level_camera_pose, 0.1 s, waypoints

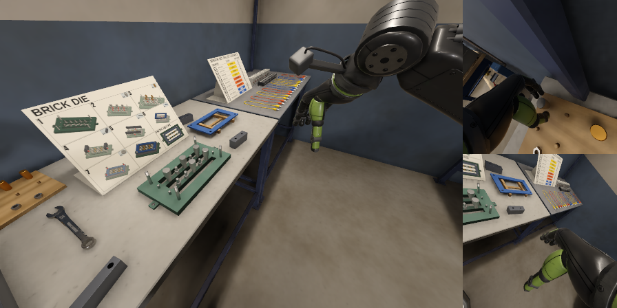R 184 210 350, 0 100 0, 0 0 100, 96, tips 15 -12 123, 21 106 124, 4 106 125, -13 107 122, -28 104 102. L -799 397 198, 0 100 0, 89 0 46, 38, tips 15 -20 124, 23 -74 125, 6 -74 125, -10 -40 66, -22 -39 59. Base. Camera 440, 0 62 78, 100 0 0
R546552337500600500500500600096t500500500i500500500m500500500r500500500l500500500 L300599299500600500589500546038t500500500i500500500m500500500r500500500l500500500 B500500500

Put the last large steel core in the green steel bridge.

L300599299500600500589500546032t500495500i500504500m500505500r500500499l501500499
